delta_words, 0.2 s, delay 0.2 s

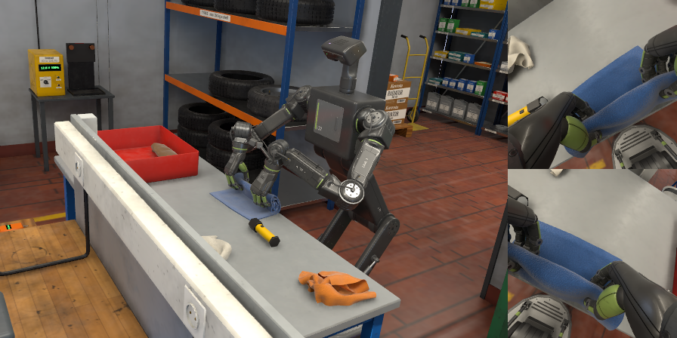R 20 780 1857, 47 88 9, -76 45 -47, 13, tips 15 34 124, 21 62 125, 4 62 125, -13 59 122, -28 60 109. L 102 778 1731, 29 87 39, 75 -46 47, 13, tips 15 -30 124, 21 -58 125, 4 -59 125, -12 -58 121, -28 -55 109. Base. Camera 1670, 3 36 93, 100 -8 0

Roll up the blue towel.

R left 5 down 2 near 4 tipaway 0 close 12t501512496i499495499m500498499r500499500l500500500 L left 6 down 2 near 3 tipaway 0 close 13t500494499i500503499m500502499r500500500l500499500 B500500500
